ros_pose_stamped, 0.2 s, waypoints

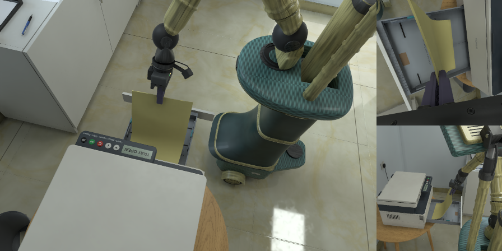R 444 288 237, -1 35 -94, -1 94 35, 3. Camera 297 769 992, 4 -47 -88, -97 -21 7
pose: {position: {x: 0.4437, y: 0.2883, z: 0.2372}, orientation: {x: 0.005, y: -0.984, z: -0.179, w: 0.003}}
gripper: {position: 0.0027}

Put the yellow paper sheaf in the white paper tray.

pose: {position: {x: 0.4441, y: 0.2644, z: 0.2099}, orientation: {x: 0.005, y: -0.985, z: -0.175, w: 0.004}}
gripper: {position: 0.0005}
